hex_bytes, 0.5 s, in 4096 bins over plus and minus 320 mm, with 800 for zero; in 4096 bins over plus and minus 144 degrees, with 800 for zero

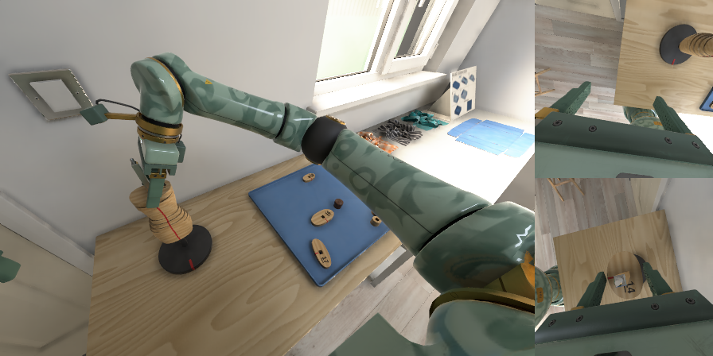R -240 264 256, -39 89 -25, -55 0 84, 65. L -364 221 55, 0 100 0, 88 0 47, 110. Base. Head -28 42. Camera 519, 0 67 74, 100 0 0

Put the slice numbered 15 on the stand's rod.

7488016FE800800800699800800800800800800000800800800800800
